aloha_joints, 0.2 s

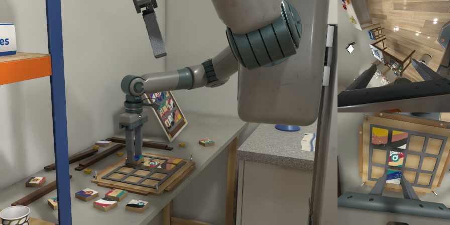R joints 47 53 -63 108 64 -88 58, 530 -332 42, 0 0 -100, 15 99 0, 49. L joints 157 16 -134 132 150 -99 75, 273 261 519, -41 65 -64, -1 -70 -71, 128. Torso joints 874. Base. Camera 35 999 539, 26 -94 -23, -96 -27 1
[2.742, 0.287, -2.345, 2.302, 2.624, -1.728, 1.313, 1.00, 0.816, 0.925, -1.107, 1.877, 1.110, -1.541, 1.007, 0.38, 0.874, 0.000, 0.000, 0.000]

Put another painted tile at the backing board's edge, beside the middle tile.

[2.742, 0.286, -2.345, 2.302, 2.624, -1.728, 1.313, 1.00, 0.806, 0.918, -1.112, 1.860, 1.098, -1.526, 1.000, 0.30, 0.874, 0.000, 0.000, 0.000]
